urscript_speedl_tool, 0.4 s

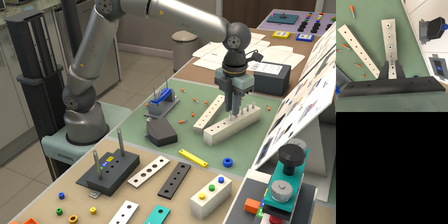R 162 543 852, 0 100 0, 61 0 -79, 18. Camera 623, -3 54 84, 100 6 0

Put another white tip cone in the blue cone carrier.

speedl(in_tool([0.000, 0.000, 0.041, 0.00, 0.00, 0.00]), a=5)
rq_move(214)
